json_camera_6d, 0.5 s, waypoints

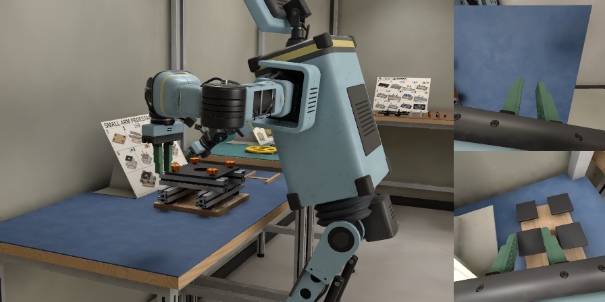R -170 42 2478, -64 59 49, 51 -15 85, 39. L -170 46 1522, -1 98 17, -62 13 -77, 22. Base. Camera 525, 1 -98 -17
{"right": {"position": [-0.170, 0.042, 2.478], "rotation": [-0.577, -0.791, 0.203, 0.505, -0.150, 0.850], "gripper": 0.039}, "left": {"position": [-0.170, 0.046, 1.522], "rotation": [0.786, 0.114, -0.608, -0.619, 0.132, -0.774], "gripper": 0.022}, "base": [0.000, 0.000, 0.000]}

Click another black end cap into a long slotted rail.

{"right": {"position": [-0.150, 0.006, 2.446], "rotation": [-0.598, -0.653, 0.464, 0.686, -0.117, 0.719], "gripper": 0.029}, "left": {"position": [-0.170, 0.046, 1.522], "rotation": [0.791, 0.111, -0.602, -0.612, 0.131, -0.780], "gripper": 0.022}, "base": [0.000, 0.000, -0.001]}
